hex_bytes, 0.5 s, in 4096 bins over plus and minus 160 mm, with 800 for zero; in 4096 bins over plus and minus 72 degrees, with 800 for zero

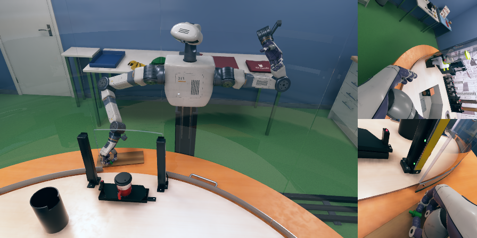R -384 1024 1025, 14 98 -16, -75 0 -67, 1, tips 18 34 106, 18 57 108, 6 44 65, -10 41 58, -21 40 53. L 468 393 1142, -53 12 -84, -76 -51 40, 96, tips 15 12 123, 21 -106 124, 4 -106 125, -13 -107 122, -28 -104 102. Base. Camera 1823, 1 56 83, 100 -2 0

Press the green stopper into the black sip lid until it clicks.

9897135ED7157136F6FFF8008008008008008008008077EB7F781A7EC7FA8107E2800800800800800800000800800800800800800800800800800800800800800800800800800
